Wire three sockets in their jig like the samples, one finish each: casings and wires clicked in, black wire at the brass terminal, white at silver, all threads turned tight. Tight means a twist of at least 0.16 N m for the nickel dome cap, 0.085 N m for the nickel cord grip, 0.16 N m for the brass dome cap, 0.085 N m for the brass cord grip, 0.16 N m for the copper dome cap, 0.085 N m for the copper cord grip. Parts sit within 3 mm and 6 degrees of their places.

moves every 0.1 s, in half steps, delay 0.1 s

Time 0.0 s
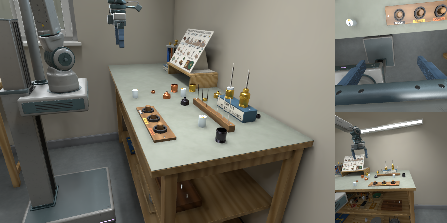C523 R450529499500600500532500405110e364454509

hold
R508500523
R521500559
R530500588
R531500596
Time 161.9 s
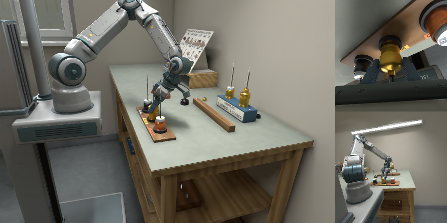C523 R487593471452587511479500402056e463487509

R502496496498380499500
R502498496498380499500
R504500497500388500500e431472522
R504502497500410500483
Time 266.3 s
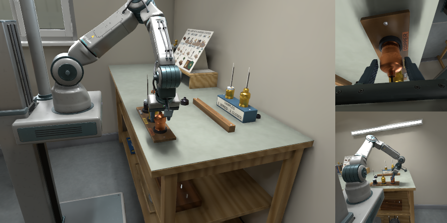C523 R497593447484587547406500466053e478490485

R498498495500374500500
R497500496500374500500e480502550
R498500495498374499500
R498502495498374499500e455482558
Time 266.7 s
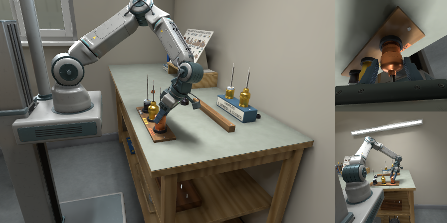C523 R496593446455587522456500410053e477492493

R500500496500376500500
R502500496500386500500e441468546
R502500496500408500483
R500504500500474500500
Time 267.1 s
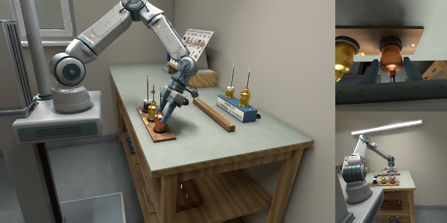C523 R496593445457587475550500413053e467487503

R496508503500546500500
R495510504500598500500e555538473
R497510505500620500500e562542461
R497510505500628500500e559536450
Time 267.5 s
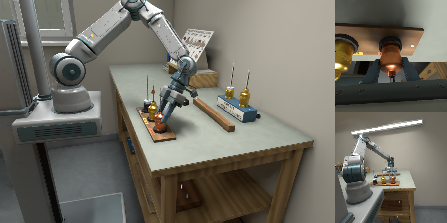C523 R496593445456587476547500412046e469488501

R499512506500630500500e545524445
R499512506502630501500e535514446
R501510507502632501500e524504451
R501510507502630501500e513496459
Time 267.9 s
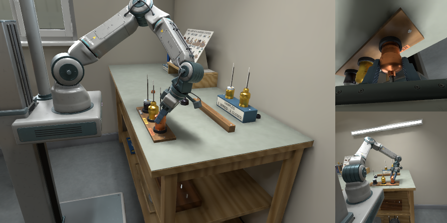C523 R496593446457587523453500412046e478493491

R503510506502628501500e501488469
R503510506502622501500e492484480
R504510505502604501500e491486491
R502506505502532501500e499498497
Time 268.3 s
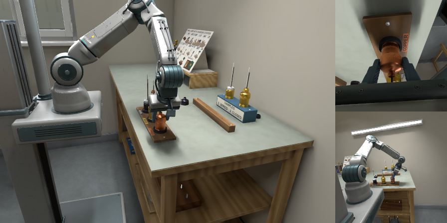C523 R497593446490587548402501479046e478490485

R498502504502456501510
R496500503502402501507e512520507
R496498500500382500500
R496496498500376500500e501516532
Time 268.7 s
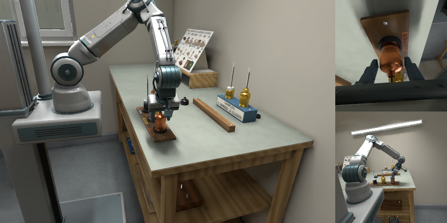C523 R497593447483587546406500466053e478490485

R497498496500374500500
R497500496500374500500e483502550
R500500496500374500500
R501500494500376500500e456482556
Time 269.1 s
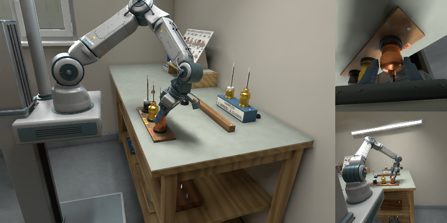C523 R496593446453587516467500406053e477492493

R500500496500376500500
R500500496500386500500e441468548
R501500498500408500483
R501504498498474499500
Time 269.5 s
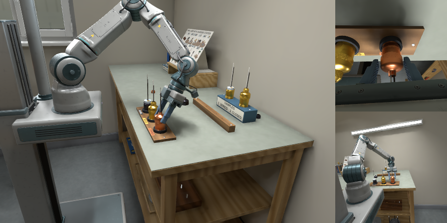C523 R496593445457587475550500413053e467487503

R500508500500544500500
R496510503500598500500e556538471
R497510505500620500500e560540460
R497512505500628500500e557534449
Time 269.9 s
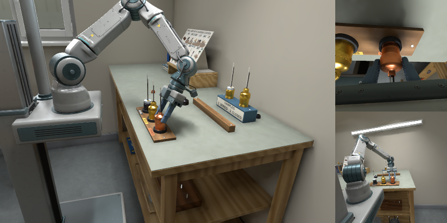C523 R496593445454587481538500408046e469489502

R499512506500630500500e545524445
R499512506500632500500e535514446
R501512507500630500500e523504453
R501512507502630501500e512496461
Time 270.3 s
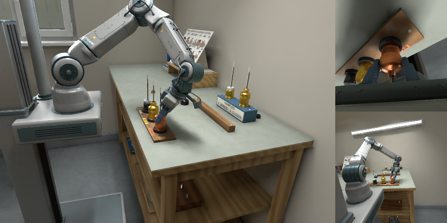C523 R496593446457587523453500412046e478493491

R503512506502628501500e503490470
R503510506502622501500e494486481
R504510505502602501500e490486493
R503506504502532501500
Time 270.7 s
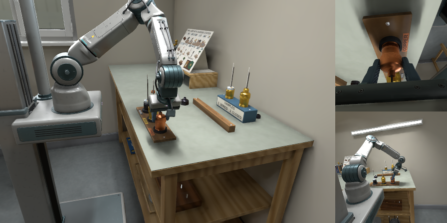C523 R497593446490587548402501479046e478490485

R498502504502456501510
R496500503500402500507e513520509
R496496498500382500500
R496496498500376500500e501516532
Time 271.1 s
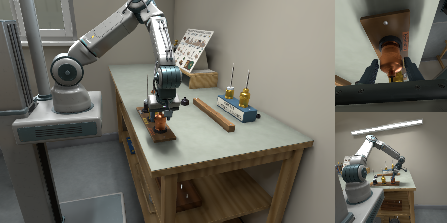C523 R497593447483587547406500466053e478490485

R497498496500376500500
R497500496500374500500e480502550
R500500496500374500500
R500500496498374499500e458484557
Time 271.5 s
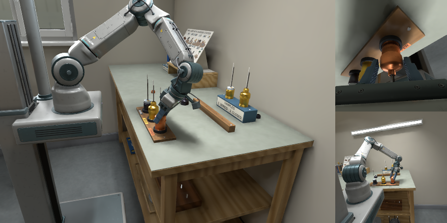C523 R496593446455587522456500410053e477492493

R500500496499376497500
R500500496501386498500e441468546
R502500496500402500500
R502500496497440501500
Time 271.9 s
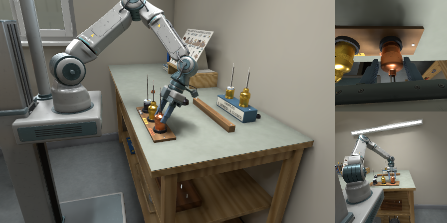C523 R496593445455587479542500409053e467487503

R500500500498476499500
hold
hold
R500500500
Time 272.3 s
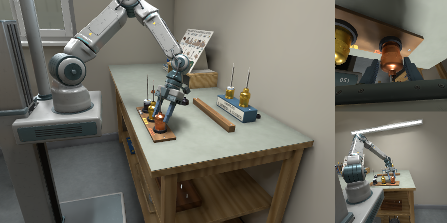C523 R496593445466587464571499430053e462484506

R500502500502520501483
R498508499502552501500
R495510502501586503500e557538474
R495510502501610503500e564544464
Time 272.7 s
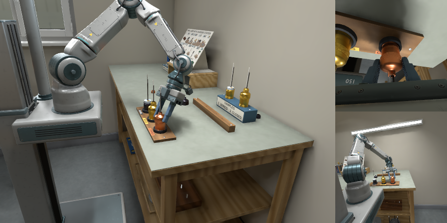C523 R497593445461587470560500420045e465486504

R495512504501624503500e562540452
R497512505501628503500e553530444
R497512505502628501500e542518443
R499512506502628501500e529508445
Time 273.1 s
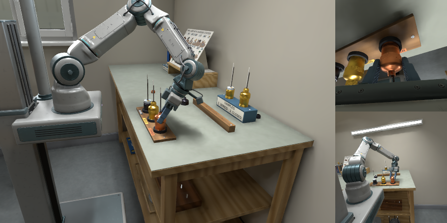C523 R496593446450587503494500400045e476492495

R499512506502628501500e517500455
R502512505502628501500e505492464
R502512505502624501500e497488476
R503512506502616501500e490484488
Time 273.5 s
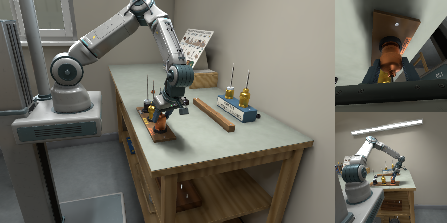C523 R497593446476587543413500451045e479492486

R502508505
R500504504502488501500
R496502503500422500510
R495500502500388500507e512520516
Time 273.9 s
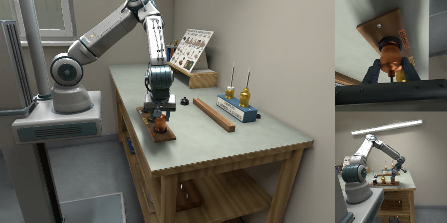C523 R497593446497587550400500493045e477489484

R496498500500376500500
R496498498500374500500e498514538
R497500496501374498500
R497500496500374500500e474498552
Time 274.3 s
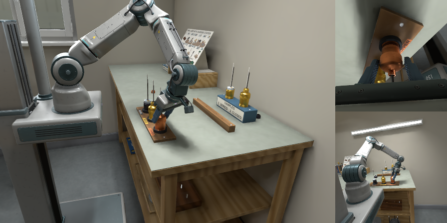C523 R496593446461587531438500422055e478492489

R498500495500374500500
R500500496498374499500e451480558
R500500496501380498500
R502500496501390498500e441468543
